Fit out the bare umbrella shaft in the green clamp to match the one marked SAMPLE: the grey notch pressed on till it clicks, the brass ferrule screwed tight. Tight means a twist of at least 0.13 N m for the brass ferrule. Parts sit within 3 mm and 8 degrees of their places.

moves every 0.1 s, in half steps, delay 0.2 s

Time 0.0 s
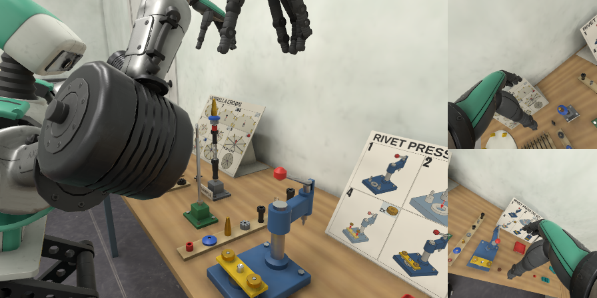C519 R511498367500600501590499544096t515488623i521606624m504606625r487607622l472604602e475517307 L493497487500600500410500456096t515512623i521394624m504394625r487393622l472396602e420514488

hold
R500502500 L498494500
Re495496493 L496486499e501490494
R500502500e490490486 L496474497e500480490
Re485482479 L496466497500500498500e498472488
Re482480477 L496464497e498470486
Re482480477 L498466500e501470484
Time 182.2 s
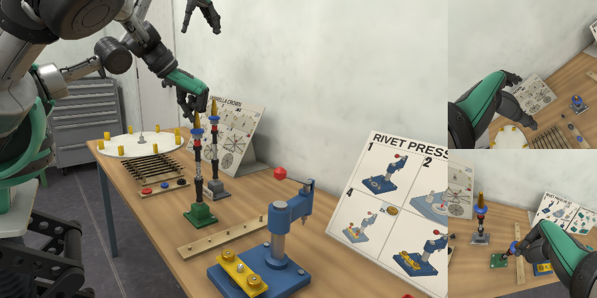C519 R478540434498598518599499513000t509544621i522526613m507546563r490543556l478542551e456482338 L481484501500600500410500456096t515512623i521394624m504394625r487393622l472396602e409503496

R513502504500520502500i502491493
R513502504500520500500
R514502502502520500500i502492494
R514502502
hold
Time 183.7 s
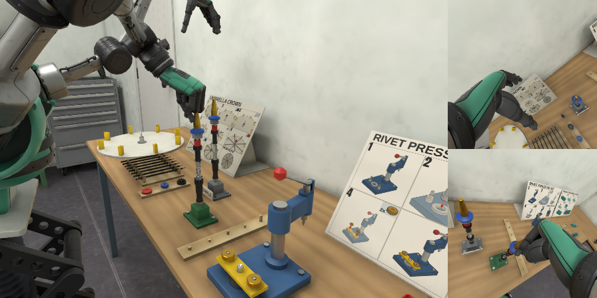C519 R478540435504598517599499483000t508546621i521527614m507546563r490543556l478542551e455478347 L480484501500600500410500456096t515512623i521394624m504394625r487393622l472396602e409503496

Ri501494496
hold
hold
R516502503502506502500t510513495i500501500e497494508
R515502505502514502500m500499501r500499501e495492515
R515502505500516500500l501499501
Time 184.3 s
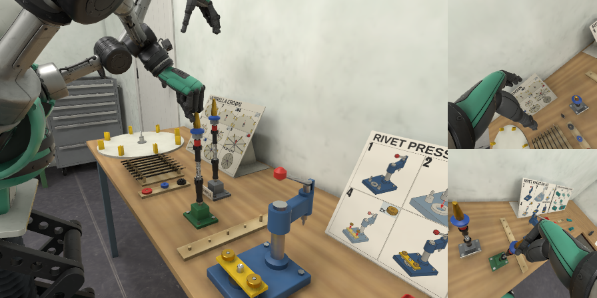C519 R477540435505598517597499474000t507548620i521529616m507546563r490543556l478542551e454477350 L480484501500600500410500456096t515512623i521394624m504394625r487393622l472396602e409503496

R515504505500516500500t511521490i501495496
R515504505500518502500
R515504505500516502500t510513495i499504504l500501500
R513502504500510502500t510510497i498508506
Ri499505503m500500501r500500501l500500501
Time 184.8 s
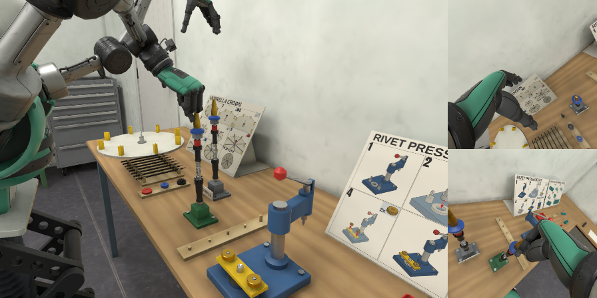C519 R478540435508598516592499462000t506549620i522525612m507545564r490542557l478541552e453475354 L480484501500600500410500456096t515512623i521394624m504394625r487393622l472396602e409503496

Ri500499499
Rt510508497i500502501
R506502501500500500500t510503500i498511507m500499502r500500501
Rt510504499l501499501
Rt510505499i499508505r500499501
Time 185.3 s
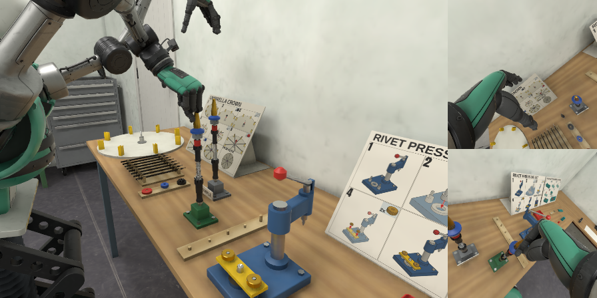C519 R477540435508598516591499458000t506549620i521527614m507545564r490542558l478541553e453475356 L481484501500600500410500456096t515512623i521394624m504394625r487393622l472396602e409503496

Rt511520490i502491493l501500500
Rt510506498i500506503m500500499r500500499l500501499
Rt510504499m499500500
Rt510505499i499508505r499500500l500500501
Rt510506498i500506504m500500501r500500501
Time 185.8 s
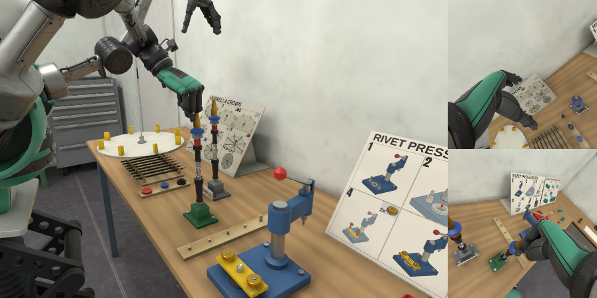C519 R477540435509598516591499458000t506551619i519528615m507544566r490542559l479541553e453474356 L481484501500600500410500456096t515512623i521394624m504394625r487393622l472396602e409503496

R504502501500500500500t509506497
hold
Rt509511495i501501500r500500499l500500499
Rt510515491i503496496m500500499
R502500500500500500500t509514492m500500498r500501498l500501498
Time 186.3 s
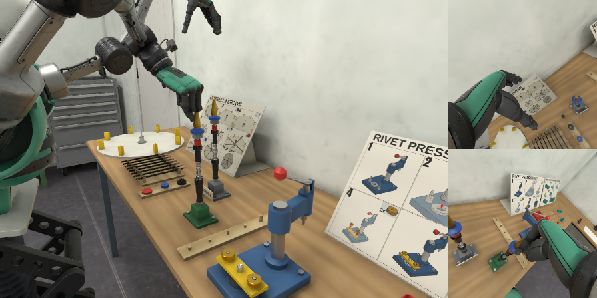C519 R477540435509598515591498458000t507551619i521530616m507544566r490542559l478541554e453474356 L481485501500600500410500456096t515512623i521394624m504394625r487393622l472396602e409503496

R502500500i502500500
Rt508510494i502502501m500500498r500501498
hold
Rt505508495l500500499
R512502504502500502500t503502498i499508505m500499501r500499501l500499501
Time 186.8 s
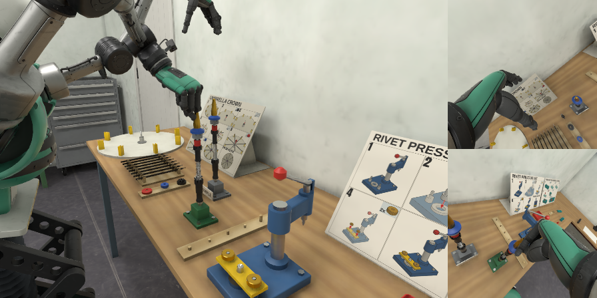C519 R477540435509598515591498458000t509555615i522527612m506545564r490543556l478542552e452474356 L481484501500600500410500456096t515512623i521394624m504394625r487393622l472396602e409503496

R519504505504500503500t500486504i498527512m500501503l500500503
R520504503504500503500t503470508i496540515m500499505r500498505l501498507
R522506504t503469508i495546516m500498508l501499504
Rt504479504i497549514m500498507
Ri496552512r500500502l500500502
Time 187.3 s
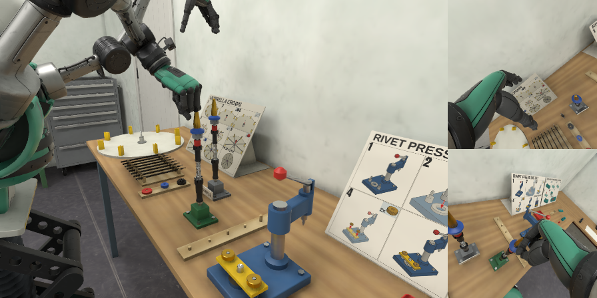C519 R476540436509598516591499459000t509537620i520532614m506545568r490541560l478540556e453475355 L479484501501600500410501456096t515512623i521394624m504394625r487393622l472396602e409503496

Rt502498501i495553509r500500502
Rt501501501i494554508
R535512496t501502501i493553508r500500502
Ri492553508l501499501
Rt501502500r500500502
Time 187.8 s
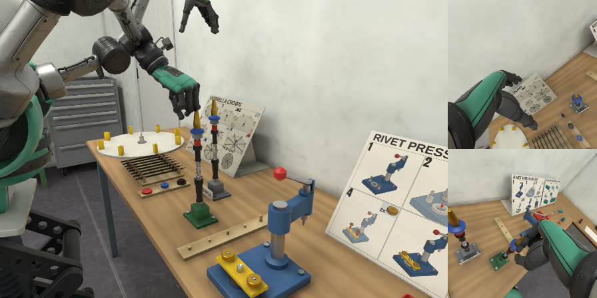C519 R475539436510598516591498459002t513523623i520536616m506543574r490541563l478540559e452474356 L479484502501600500410501456096t515512623i521394624m504394625r487393622l472396602e409503497

Rr500500502
Ri491555509
hold
R535512494501490506500i491556509
R534512491501476506500t501501501
R536512490499466508500i491557510
R536512492499464508500i491558509
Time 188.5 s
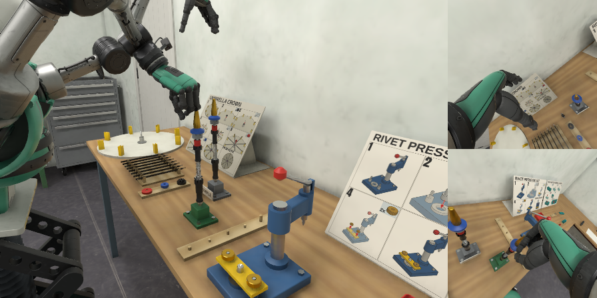C519 R475539436510598517593497464000t514525624i520536615m506543574r490541566l479539560e453474355 L479484502501600500410501456096t515512623i521394624m504394625r487393622l472396602e409503496

R535514494501464506500
R537514494501464506500i491558508
R537514496499464508500i491559508
R537514498499464508500e509526459
R536516500499464508500i491560508
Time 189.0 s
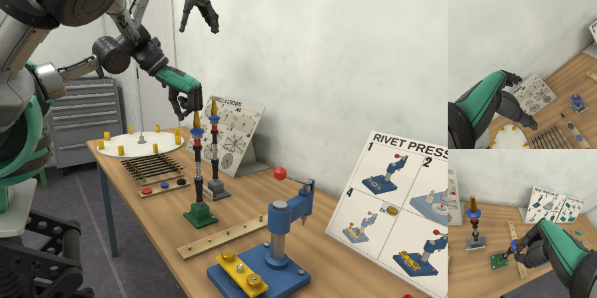C519 R475539435504598518600496497000t515526625i520537616m506543574r490541566l479539560e455478344 L479484501501600500410501456096t515512623i521394624m504394625r487393622l472396602e409503496

R536516502499464508500
R538516504499464508500
R538516506499462506500i492559507
R535516508497462506500
R535516510497464508500
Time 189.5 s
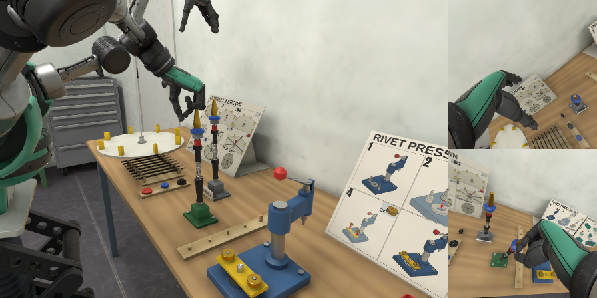C519 R475539434498598518596497527000t515526625i520538617m506543574r490541566l479539560e456484334 L479483500501600500410501456096t515512623i521394624m504394625r487393622l472396602e409503496

R535516510497464508500
R535518512497464506500e508524485
R533518511497474506500i492560508
Ri492560508
Ri493559508
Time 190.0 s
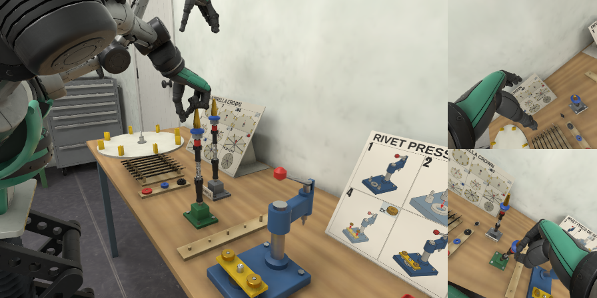C519 R476539433493598516582496558000t515526625i520537617m506543574r490541566l479539560e458491326 L479483500501600500410501456096t515512623i521394624m504394625r487393622l472396602e409503496

R530518513
Ri493558508
hold
hold
Ri493557508
Ri494557508
Ri494556508
hold
hold
Ri494556508
Ri494555508
hold
hold
hold
Ri493557510
hold
Ri493558510
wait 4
Ri492558509
hold
Ri492559509
hold
hold
